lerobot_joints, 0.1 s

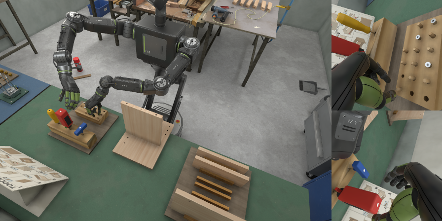R joints 114 43 -117 81 116 -32 -71, 660 -208 1065, 67 -15 -73, 13 99 -8, 68, tips 15 5 125, 21 88 125, 4 88 125, -13 89 121, -28 90 109. L joints 73 -7 -80 65 40 -65 25, 563 -155 898, 19 19 -96, -70 71 0, 7, tips 15 -31 125, 15 -62 125, 6 -44 74, -10 -40 66, -22 -39 60. Torso joints 413. Base. Camera 1030 462 1778, -60 -23 -77, -41 91 6
{"right_j1.pos": 113.6, "right_j2.pos": 42.8, "right_j3.pos": -117.4, "right_j4.pos": 80.8, "right_j5.pos": 116.1, "right_j6.pos": -31.8, "right_j7.pos": -70.6, "right_grip.pos": 71, "right_thumb_x.pos": 15.0, "right_thumb_y.pos": 5.3, "right_thumb_z.pos": 124.7, "right_index_x.pos": 21.4, "right_index_y.pos": 88.0, "right_index_z.pos": 125.5, "right_middle_x.pos": 3.9, "right_middle_y.pos": 88.4, "right_middle_z.pos": 125.5, "right_ring_x.pos": -12.5, "right_ring_y.pos": 88.8, "right_ring_z.pos": 121.3, "right_little_x.pos": -27.9, "right_little_y.pos": 90.3, "right_little_z.pos": 108.9, "left_j1.pos": 72.6, "left_j2.pos": -6.6, "left_j3.pos": -79.9, "left_j4.pos": 65.3, "left_j5.pos": 39.7, "left_j6.pos": -65.3, "left_j7.pos": 25.1, "left_grip.pos": 7, "left_thumb_x.pos": 15.1, "left_thumb_y.pos": -31.2, "left_thumb_z.pos": 124.7, "left_index_x.pos": 15.5, "left_index_y.pos": -62.1, "left_index_z.pos": 125.4, "left_middle_x.pos": 6.3, "left_middle_y.pos": -43.7, "left_middle_z.pos": 74.2, "left_ring_x.pos": -9.6, "left_ring_y.pos": -40.0, "left_ring_z.pos": 66.0, "left_little_x.pos": -21.5, "left_little_y.pos": -38.9, "left_little_z.pos": 59.7, "t1.pos": 413.1, "forward.pos": 0.0, "left.pos": 0.0, "turn_left.pos": 0.0}

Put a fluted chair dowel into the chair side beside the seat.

{"right_j1.pos": 113.5, "right_j2.pos": 42.9, "right_j3.pos": -117.3, "right_j4.pos": 80.8, "right_j5.pos": 116.1, "right_j6.pos": -31.8, "right_j7.pos": -70.6, "right_grip.pos": 71, "right_thumb_x.pos": 15.7, "right_thumb_y.pos": 4.6, "right_thumb_z.pos": 124.8, "right_index_x.pos": 21.4, "right_index_y.pos": 87.9, "right_index_z.pos": 125.5, "right_middle_x.pos": 3.9, "right_middle_y.pos": 88.7, "right_middle_z.pos": 125.5, "right_ring_x.pos": -12.5, "right_ring_y.pos": 88.9, "right_ring_z.pos": 121.3, "right_little_x.pos": -28.0, "right_little_y.pos": 91.0, "right_little_z.pos": 108.9, "left_j1.pos": 73.2, "left_j2.pos": -5.3, "left_j3.pos": -83.8, "left_j4.pos": 65.9, "left_j5.pos": 41.1, "left_j6.pos": -62.6, "left_j7.pos": 27.4, "left_grip.pos": 7, "left_thumb_x.pos": 14.4, "left_thumb_y.pos": -31.6, "left_thumb_z.pos": 124.5, "left_index_x.pos": 14.9, "left_index_y.pos": -62.0, "left_index_z.pos": 125.5, "left_middle_x.pos": 6.2, "left_middle_y.pos": -43.7, "left_middle_z.pos": 74.0, "left_ring_x.pos": -9.7, "left_ring_y.pos": -40.1, "left_ring_z.pos": 65.5, "left_little_x.pos": -21.2, "left_little_y.pos": -39.1, "left_little_z.pos": 59.4, "t1.pos": 412.9, "forward.pos": 0.0, "left.pos": -0.2, "turn_left.pos": 0.0}
